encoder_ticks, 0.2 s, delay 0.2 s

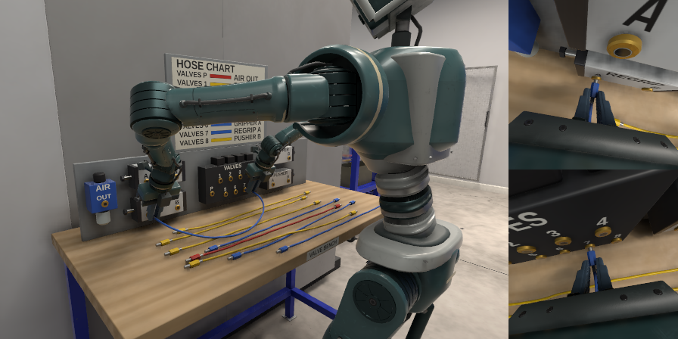R joints 89 16 -119 84 -122 54 -94, 575 -60 70, 50 0 -87, 1 -100 0, 13. L joints 85 54 -113 87 -116 40 -131, 577 338 63, 49 0 -87, 0 -100 0, 13. Torso joints 474. Base. Camera -284 721 397, 72 -66 -21, -68 -73 1
3064,2226,692,3000,658,2658,982,13,3011,2665,763,3036,725,2507,560,13,474,0,0,2048

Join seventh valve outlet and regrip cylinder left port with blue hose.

3058,2214,696,2961,676,2650,955,0,3006,2644,767,2998,752,2498,532,0,474,0,0,2048
